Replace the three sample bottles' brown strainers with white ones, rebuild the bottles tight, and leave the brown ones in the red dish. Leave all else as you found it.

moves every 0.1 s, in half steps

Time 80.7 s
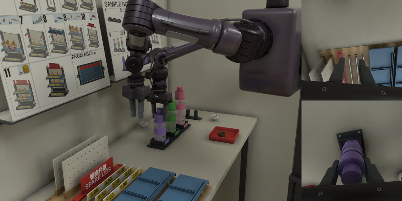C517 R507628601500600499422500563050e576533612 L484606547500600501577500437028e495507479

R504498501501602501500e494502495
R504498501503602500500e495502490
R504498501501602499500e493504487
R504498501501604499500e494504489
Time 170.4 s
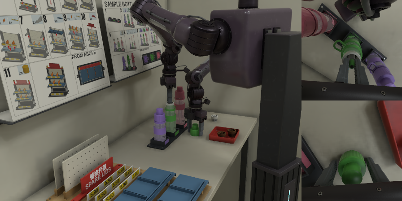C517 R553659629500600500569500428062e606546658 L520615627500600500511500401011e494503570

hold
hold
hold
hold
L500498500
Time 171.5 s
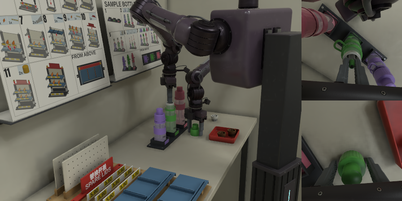C517 R553659629500600500569500428062e606546658 L520615627500600500511500401011e494503570

R500498497501500501460
R500500497501500501460
R501500499500500500490 L501498496
R501500499500500500490
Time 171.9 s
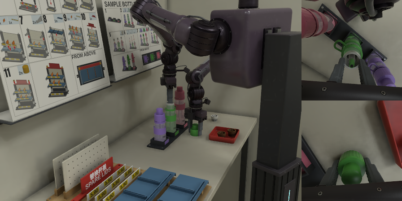C517 R553659629499600500570501428050e606546658 L520615627500600500511500401028e494503570

R501500499500500500490 L500486497
L501464499
R501486499500496500500 L497448492500496500500
R501460499500492500500 L488446478500488500500
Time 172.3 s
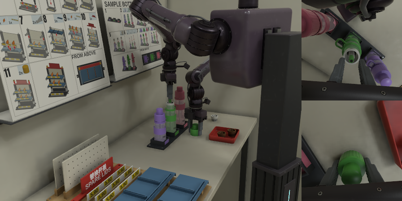C517 R553658629499600500570500429050e606546658 L520608627500600500512500401028e494499568

R498430493500484500500 L475458457500478500500
R495408485500474500500e496440510 L460476435500472500500e462484442
R490396482501466499500 L448490418500468500500e456490431
R487392485501464499500 L444496414500466500500e454498424
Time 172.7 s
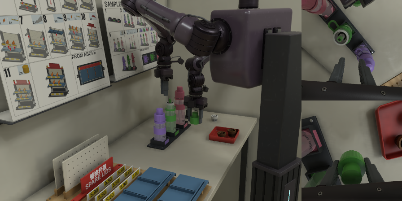C517 R552639627499600500582501443050e606533661 L512602614499600500532500405028e485495554

R481392488500464500500 L445500415500466500500e455508422
R474394495500464500500 L447502417500468500500e454526415
R462400503500464500500e480428486 L447504419500468500500e459530412
R446408507501464499500e467424477 L448506421499466501500e468528415
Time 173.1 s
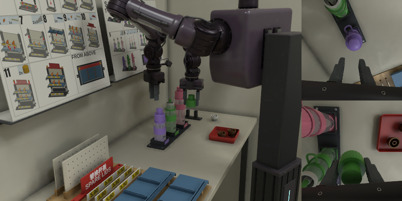C517 R545616626499600500595501468050e605518660 L500603596500600500555500416028e475499534

R430428511501464499500e452442469 L454506429499470501500e474534423
R411458510500464500500e437470462 L466508443499478499500e481532435
R410480511500466500500 L479506464499486499500e492520462
R427492511500472500500 L491502486499494501500
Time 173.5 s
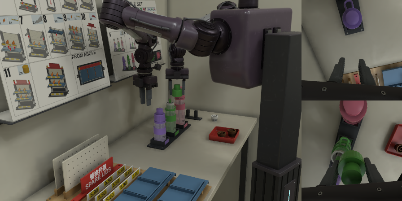C517 R530606628500600500600500492050e592509652 L492604584500600500568500427028e472505519

R455496507499482501500
R486498503
R501498501
hold
